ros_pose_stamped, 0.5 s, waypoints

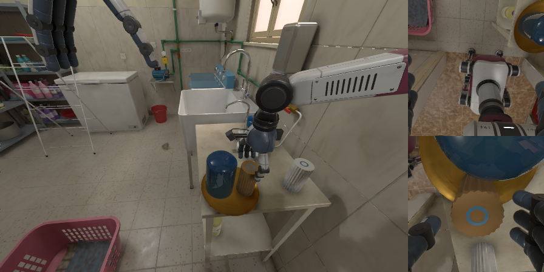R 528 -191 943, 1 0 -100, 100 -1 1, 78, tips 0 -47 145, 23 46 146, 0 48 147, -23 46 147. L 523 137 1248, 0 0 -100, 0 -100 0, 126, tips 0 76 145, 23 -74 147, 0 -74 147, -23 -74 147. Camera 237 -8 1275, 81 -7 -58, -9 -100 0
right_pose: {position: {x: 0.5276, y: -0.1910, z: 0.9435}, orientation: {x: 0.712, y: 0.702, z: 0.001, w: 0.003}}
right_gripper: {position: 0.0781}
right_thumb: {thumb_x: 0.0000, thumb_y: -0.0474, thumb_z: 0.1447}
right_index: {index_x: 0.0230, index_y: 0.0463, index_z: 0.1464}
right_middle: {middle_x: 0.0000, middle_y: 0.0485, middle_z: 0.1465}
right_ring: {ring_x: -0.0230, ring_y: 0.0455, ring_z: 0.1468}
left_pose: {position: {x: 0.5228, y: 0.1369, z: 1.2475}, orientation: {x: 1.000, y: 0.000, z: 0.000, w: 0.000}}
left_gripper: {position: 0.1261}
left_thumb: {thumb_x: 0.0000, thumb_y: 0.0757, thumb_z: 0.1449}
left_index: {index_x: 0.0230, index_y: -0.0740, index_z: 0.1466}
left_middle: {middle_x: 0.0000, middle_y: -0.0740, middle_z: 0.1466}
left_ring: {ring_x: -0.0230, ring_y: -0.0740, ring_z: 0.1466}

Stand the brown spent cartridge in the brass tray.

right_pose: {position: {x: 0.5280, y: -0.1905, z: 1.0171}, orientation: {x: 0.712, y: 0.702, z: 0.000, w: 0.002}}
right_gripper: {position: 0.0792}
right_thumb: {thumb_x: 0.0000, thumb_y: -0.0485, thumb_z: 0.1446}
right_index: {index_x: 0.0230, index_y: 0.0477, index_z: 0.1463}
right_middle: {middle_x: 0.0000, middle_y: 0.0479, middle_z: 0.1460}
right_ring: {ring_x: -0.0230, ring_y: 0.0468, ring_z: 0.1469}
left_pose: {position: {x: 0.5224, y: 0.1370, z: 1.2476}, orientation: {x: 1.000, y: 0.000, z: 0.000, w: 0.000}}
